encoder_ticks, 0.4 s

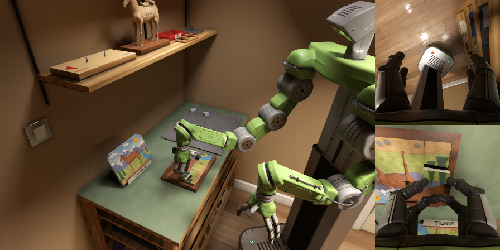R joints -2 27 9 78 121 144 65, 593 -186 870, 4 -3 -100, 51 86 0, 34, tips 18 -25 147, 18 26 147, -18 6 141, -18 -6 141. L joints -4 -47 75 90 108 161 -129, 357 181 908, 0 0 -100, 49 -87 0, 126, tips 18 74 147, 18 -74 147, -18 -74 147, -18 74 147. Torso joints 711. Base. Camera 714 683 1680, -14 -84 -52, -99 16 1
2024,2359,2148,2930,3426,3689,2783,34,18,-25,147,18,26,147,-18,6,141,-18,-6,141,2007,1510,2903,3067,3280,3880,585,126,18,74,147,18,-74,147,-18,-74,147,-18,74,147,711,0,0,2048

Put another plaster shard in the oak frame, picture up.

2026,2358,2132,2931,3448,3659,2820,19,18,-6,140,18,-2,136,-18,1,138,-18,-1,138,2007,1510,2903,3068,3280,3880,586,126,18,74,147,18,-74,147,-18,-74,147,-18,74,147,711,0,0,2048
